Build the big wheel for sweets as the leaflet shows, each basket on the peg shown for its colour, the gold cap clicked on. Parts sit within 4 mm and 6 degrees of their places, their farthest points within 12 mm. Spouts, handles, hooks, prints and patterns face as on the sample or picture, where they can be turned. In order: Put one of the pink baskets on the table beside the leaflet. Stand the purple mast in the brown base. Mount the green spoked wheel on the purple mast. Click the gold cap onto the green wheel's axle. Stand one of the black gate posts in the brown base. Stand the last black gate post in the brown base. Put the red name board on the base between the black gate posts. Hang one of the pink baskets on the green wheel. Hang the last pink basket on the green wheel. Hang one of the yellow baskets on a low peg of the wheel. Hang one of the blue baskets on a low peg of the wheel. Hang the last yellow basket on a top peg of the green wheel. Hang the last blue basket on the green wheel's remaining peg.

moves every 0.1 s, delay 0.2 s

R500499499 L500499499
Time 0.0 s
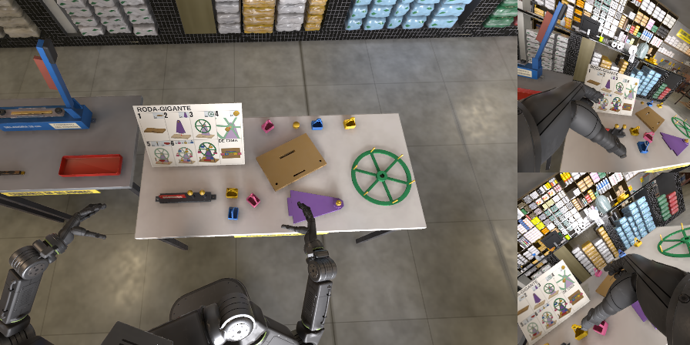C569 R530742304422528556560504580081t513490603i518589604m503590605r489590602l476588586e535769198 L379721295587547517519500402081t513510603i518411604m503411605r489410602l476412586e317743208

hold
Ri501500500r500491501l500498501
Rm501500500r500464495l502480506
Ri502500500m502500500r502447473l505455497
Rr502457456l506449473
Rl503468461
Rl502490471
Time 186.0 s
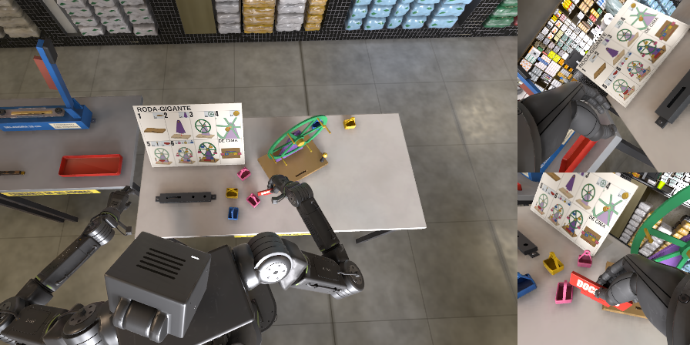C569 R519772338469594488473503596000t512533604i519545605m505545605r491535547l482535543e566725251 L376766327495593538481536409028t513481604i520441605m505440605r492466555l482468550e339711227

R556513530503491502500
R549519537503489499500
R540524544503488496500
R532528549504487494500t506539473r500501499
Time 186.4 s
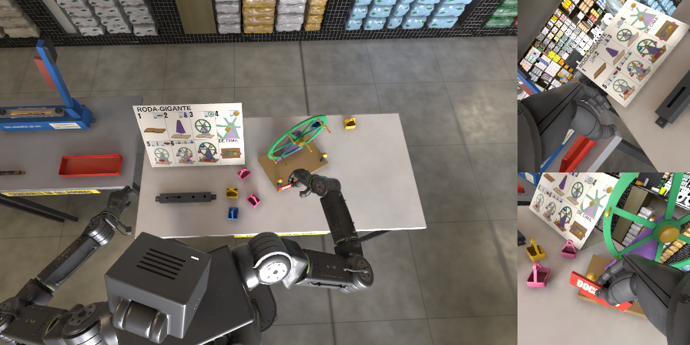C569 R539776347466593488463499593000t512533604i519545605m505545605r491535547l482535543e570721259 L376766327495593538481536409028t513481604i520441605m505440605r492466555l482468550e339710227

R524529545504488494500
R516528535503490495500
R509522522502493496500
R503513511
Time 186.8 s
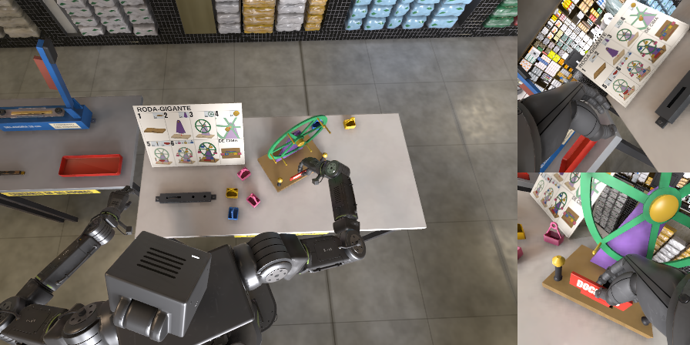C569 R549786363473595487450498587000t512533604i519545605m505545605r491536547l482535543e566725279 L376766327495593537481536409028t513481604i520441605m505440605r492466555l482468550e339710227

hold
hold
hold
hold
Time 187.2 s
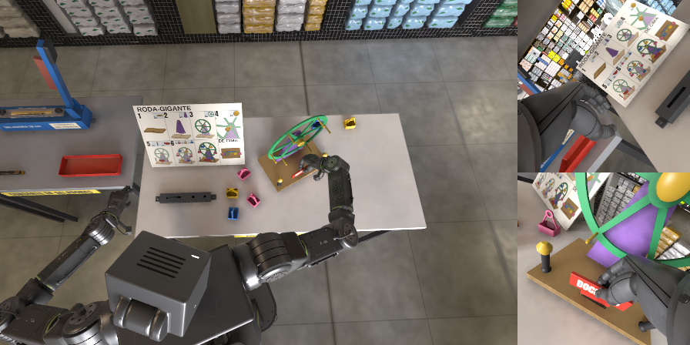C569 R550789366476596487448498585000t512533604i519545605m505545605r491536547l482535543e564726283 L376766327495593537481536409028t513481604i520441605m505440605r492466555l482468550e339710226

R500500499
hold
R500500499501501500500
R500502498503503500500
R500503498504503500500
hold
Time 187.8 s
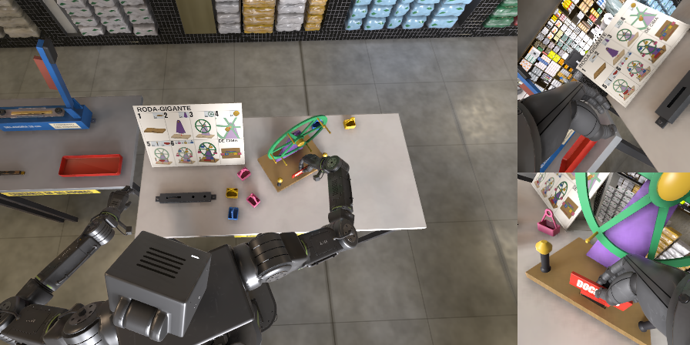C569 R550790366476596488449497586000t512533604i519545605m505545605r491536547l482535543e564726283 L376766327495593537481536409028t513481604i520441605m505440605r492466555l482468550e339710227

R500502499
R499503499
R499504499
R499504499499500501500
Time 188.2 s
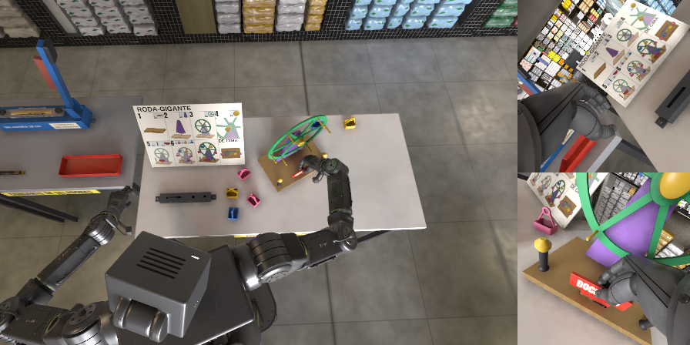C569 R550791366475597491450495587000t512533604i519545605m505545605r491536547l482535543e563727281 L376766327495593537481536409028t513481604i520441605m505440605r492466555l482468550e339710227

R500503499497500504500
R502503500496500506500
R503503500496500506500
hold
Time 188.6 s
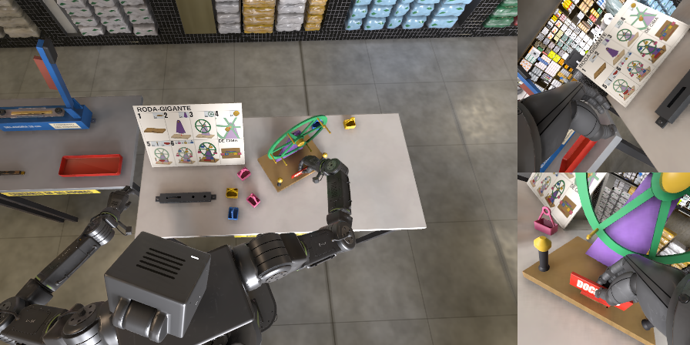C569 R550792366472595489450496587000t512533604i519545605m505545605r491536547l482535543e562728283 L376766327495593538481536409028t513481604i520441605m505440605r492466555l482468550e339710227

R501501499499500502500
R500501499
hold
hold
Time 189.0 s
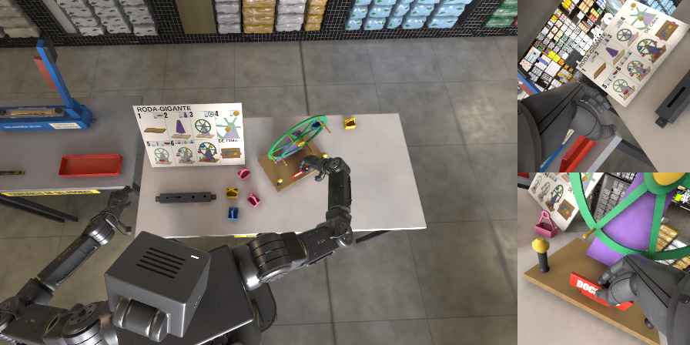C569 R550792366469594487450496587000t512533604i519545605m505545605r491536547l482535543e561728285 L376766327495593537481536409028t513481604i520441605m505440605r492466555l482468550e339710227

R500505499
R500509499
R500513499
R500514499
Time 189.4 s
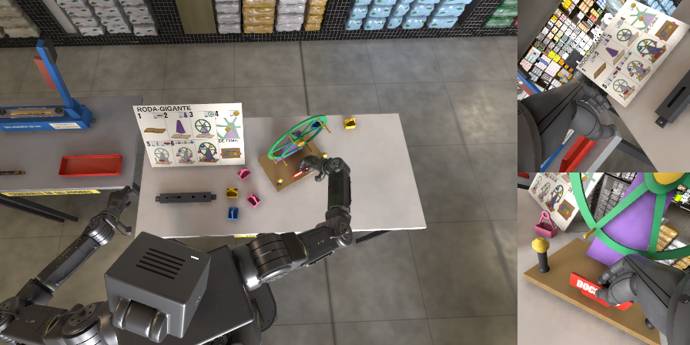C569 R550793366469594487450495587000t512533604i519545605m505545605r491536547l482535543e560729286 L376766327495593538481536409028t513481604i520441605m505440605r492466555l482468550e339710227

R500512499
hold
hold
hold
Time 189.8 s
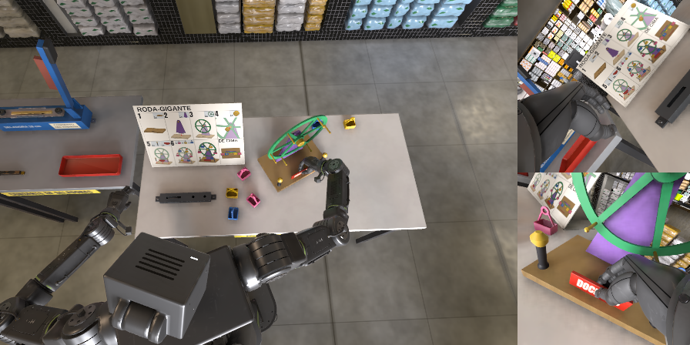C569 R550795366468594487451495587000t512533604i519545605m505545605r491536547l482535543e559730287 L376766326495593538481536409028t513481604i520441605m505440605r492466555l482468550e339710227

hold
R500502499
R500499499t503531483i496484492m498484491
R500498499t501512496i499494498m500494497
Rt500499500i499500500m499500500
Ri498502500m499501500
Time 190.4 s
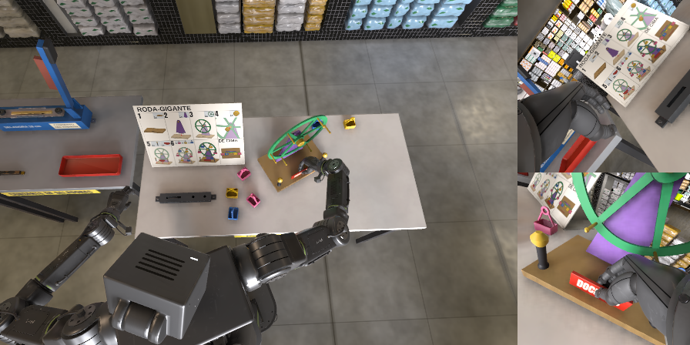C569 R550795366469594487451496587000t512533604i521545605m506545605r491536547l482535543e559729287 L376766327495593537481536409028t513481604i520441605m505440605r492466555l482468550e339711227

Rt500499500i499502500m500502500
Rt500499499i499502499m500502499
Rt500495499i500505499m500506499r500499501l500500501
Ri500505500l500500503
